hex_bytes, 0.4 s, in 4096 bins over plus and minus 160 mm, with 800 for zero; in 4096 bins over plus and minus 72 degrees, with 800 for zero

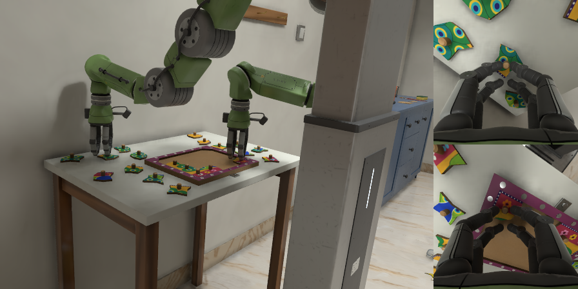R 88 329 1130, 1 100 2, -22 2 -97, 17, tips 18 -18 147, 18 15 147, -18 10 146, -18 -12 146. L -344 338 1103, 0 100 0, 11 0 -99, 10, tips 18 13 147, 18 -13 147, -18 -11 147, -18 11 147. Base. Camera 363, 2 26 97, 100 -7 0

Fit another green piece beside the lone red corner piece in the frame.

74268266E8008007F9D6C80081A8048008008008008188008007F480093473F6618007FF8F9F1A8007FD80080080A7FC8008327F58007CF7F5800800800
